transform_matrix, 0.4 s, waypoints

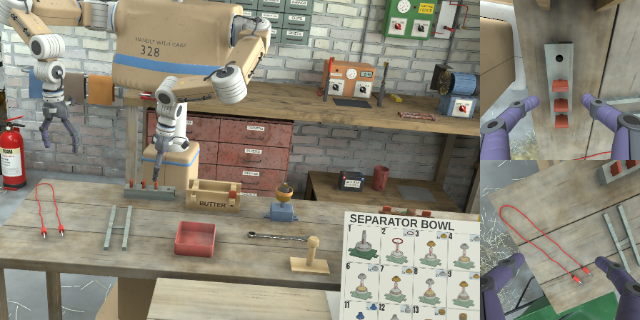R 370 -262 200, 0 10 -100, 29 95 9, 93, tips 0 -55 146, 0 55 146. L 234 7 92, 3 -15 -99, 98 18 0, 54, tips 0 36 146, 0 -35 146. Base. Camera 1764 449 812, -92 -10 -38, -14 99 9
right matrix: -0.958 0.287 -0.004 0.370 0.285 0.953 0.099 -0.262 0.032 0.093 -0.995 0.200; gripper: 0.093; thumb: 0.000 -0.055 0.146; index: 0.000 0.055 0.146
left matrix: -0.181 0.983 0.028 0.234 0.971 0.183 -0.154 0.007 -0.156 -0.001 -0.988 0.092; gripper: 0.054; thumb: 0.000 0.036 0.146; index: 0.000 -0.035 0.146
base: 0.000 0.000 0.000

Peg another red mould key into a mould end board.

right matrix: -0.958 0.287 -0.004 0.370 0.285 0.953 0.099 -0.262 0.032 0.094 -0.995 0.200; thumb: 0.000 -0.056 0.146
left matrix: -0.182 0.983 0.026 0.234 0.971 0.184 -0.152 0.007 -0.154 -0.002 -0.988 0.091; gripper: 0.049; thumb: 0.000 0.032 0.146; index: 0.000 -0.030 0.146
